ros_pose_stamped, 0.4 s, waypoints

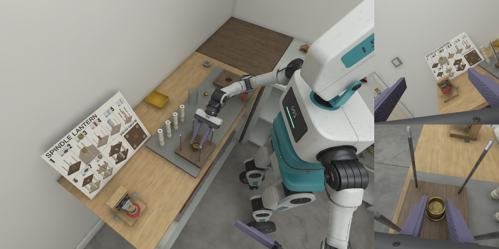R 493 -43 81, 39 57 -72, 83 -56 0, 37. L 418 418 315, 83 -55 -7, -53 -75 -40, 128. Base. Camera 553 500 1012, -1 -58 -82, -100 0 2
right_pose: {position: {x: 0.4930, y: -0.0434, z: 0.0810}, orientation: {x: -0.819, y: -0.436, z: -0.329, w: 0.176}}
right_gripper: {position: 0.0367}
left_pose: {position: {x: 0.4180, y: 0.4182, z: 0.3149}, orientation: {x: 0.642, y: -0.350, z: 0.679, w: 0.060}}
left_gripper: {position: 0.1280}
base: {forward: 0.0000, left: 0.0000, turn_left: 0.000}

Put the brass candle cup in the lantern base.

right_pose: {position: {x: 0.4941, y: -0.0442, z: 0.0686}, orientation: {x: -0.819, y: -0.436, z: -0.329, w: 0.176}}
right_gripper: {position: 0.0256}
left_pose: {position: {x: 0.4179, y: 0.4182, z: 0.3149}, orientation: {x: 0.642, y: -0.350, z: 0.679, w: 0.060}}
base: {forward: -0.0001, left: 0.0000, turn_left: 0.000}
